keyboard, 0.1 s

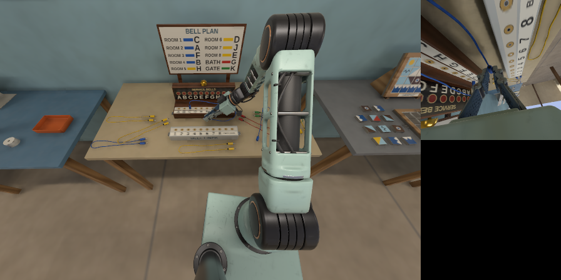R -15 604 552, -67 74 7, -10 0 -100, 13. Base. Camera 687, 0 84 55, 100 0 0

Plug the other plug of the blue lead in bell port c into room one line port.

> a7 r25 s1 q3 l2 x13
